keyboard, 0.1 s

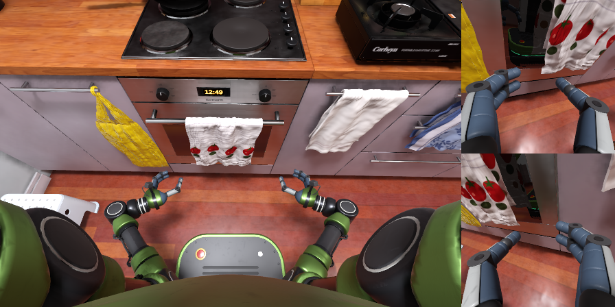R 249 785 336, -41 31 86, 91 14 39, 56, tips 0 -37 145, 12 36 146, -12 36 146. L -247 789 332, 40 31 86, 92 -13 -38, 56, tips 0 37 145, 12 -36 147, -12 -36 146. Base. Head 0 60. Camera 1261, 0 87 50, 100 0 0

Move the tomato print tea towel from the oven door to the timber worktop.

R> f9 w1 L> f9
